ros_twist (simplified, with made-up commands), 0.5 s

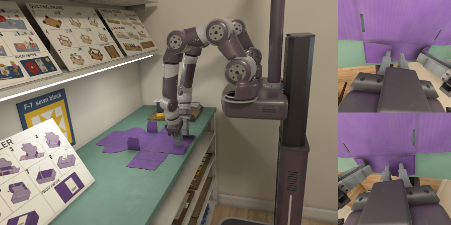R 358 -9 38, -6 31 -95, 1 -95 -31, 25. L 357 95 36, -4 -31 -95, 2 -95 31, 24. Base. Camera -45 1172 561, 36 -88 -31, -93 -36 -8

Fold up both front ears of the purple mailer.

right_twist: {linear: {x: -0.001, y: 0.002, z: -0.010}, angular: {x: 0.00, y: 0.00, z: 0.00}}
right_gripper: {position: 0.024}
left_twist: {linear: {x: 0.000, y: -0.003, z: -0.008}, angular: {x: 0.00, y: 0.00, z: 0.00}}
left_gripper: {position: 0.024}
cmd_vel: {linear: {x: 0.000, y: 0.000}, angular: {z: 0.000}}
